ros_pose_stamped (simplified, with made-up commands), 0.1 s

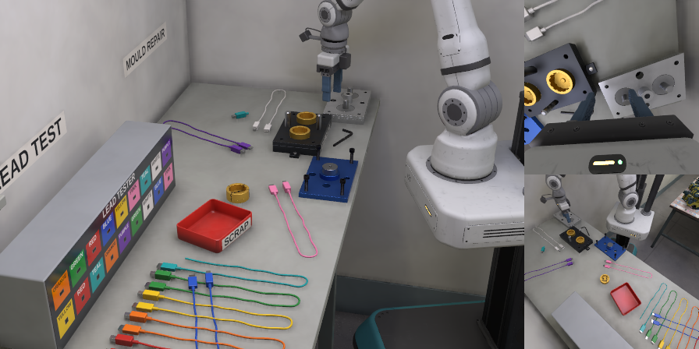R 308 -346 77, 0 1 -100, -57 -82 0, 61. Camera 700 1520 881, -9 -87 -49, -99 11 -1
pose: {position: {x: 0.3084, y: -0.3455, z: 0.0772}, orientation: {x: -0.954, y: 0.299, z: 0.002, w: 0.002}}
gripper: {position: 0.0614}

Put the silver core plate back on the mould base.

pose: {position: {x: 0.2857, y: -0.3647, z: 0.0740}, orientation: {x: -0.851, y: 0.524, z: 0.001, w: 0.003}}
